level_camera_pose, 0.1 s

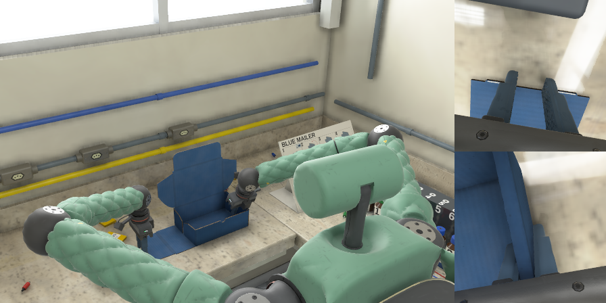R 41 1099 1659, -23 91 34, 83 0 56, 9. L -296 1097 1423, 0 100 0, -51 0 86, 29. Base. Camera 1121, 0 45 89, 100 -1 0
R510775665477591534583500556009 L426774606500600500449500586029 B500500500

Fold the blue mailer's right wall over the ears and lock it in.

R511776665476591535583500556000 L425774606500600501450499587029
